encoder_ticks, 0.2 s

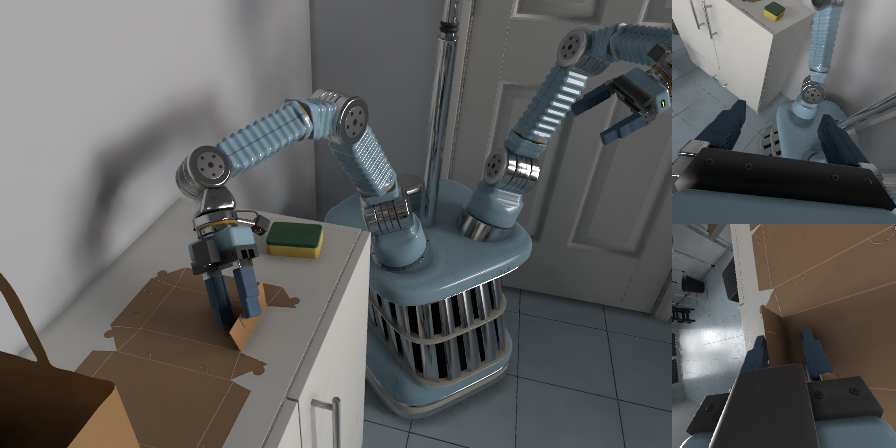R joints 28 7 -41 70 40 68 -25, 386 -681 32, 71 -7 -70, -58 -62 -53, 46. L joints -20 4 -5 82 39 102 103, 350 70 165, -31 -78 -54, -95 28 13, 94. Torso joints 236. Camera 950 -808 593, -72 38 -58, 47 88 -1
2365,2128,1581,2846,2507,2817,1762,46,1816,2090,1994,2983,2491,3205,3215,94,236

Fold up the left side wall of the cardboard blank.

2356,2130,1582,2851,2486,2812,1774,49,1816,2091,1995,2981,2491,3206,3217,94,236
